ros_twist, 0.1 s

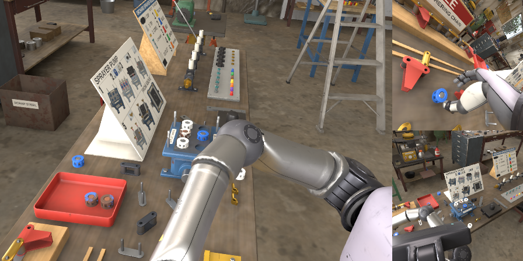R 569 -32 72, 0 0 -100, 56 -83 0, 44, tips 13 11 104, 20 67 105, 5 67 105, -8 34 55. Base. Camera 560 324 677, -23 -82 -52, -97 22 8

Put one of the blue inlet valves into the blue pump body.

twist: {linear: {x: 0.000, y: 0.000, z: 0.000}, angular: {x: 0.00, y: 0.00, z: 0.00}}
gripper: {position: 0.044}
thumb: {thumb_x: 0.000, thumb_y: 0.000, thumb_z: 0.000}
index: {index_x: 0.000, index_y: 0.000, index_z: 0.000}
middle: {middle_x: 0.000, middle_y: 0.000, middle_z: 0.000}
ring: {ring_x: 0.000, ring_y: 0.000, ring_z: 0.000}
cmd_vel: {linear: {x: 0.000, y: 0.000}, angular: {z: 0.00}}
